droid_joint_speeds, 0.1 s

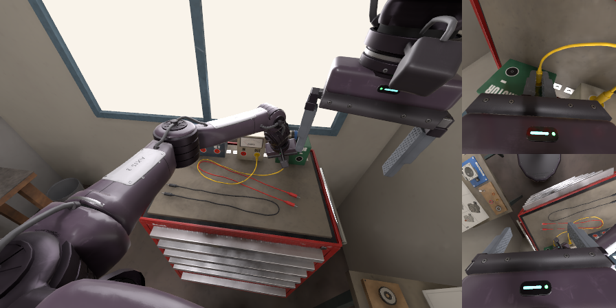R joints 160 13 -114 97 -80 66 165, 369 -34 408, 0 0 -100, 0 100 0, 110. L joints 81 14 -87 50 -57 -11 141, 714 60 49, 43 -20 -88, -27 90 -34, 11. Torso joints 845. Base. Camera 122 34 590, 66 31 -68, 42 -91 0

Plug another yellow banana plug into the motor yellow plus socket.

[0.00, 0.01, 0.00, 0.01, 0.00, 0.00, 0.00, 0.00, 0.00, 0.01, 0.00, 0.01, 0.00, -0.01, 0.01, 0.99, 0.000, 0.000, 0.000, 0.00]
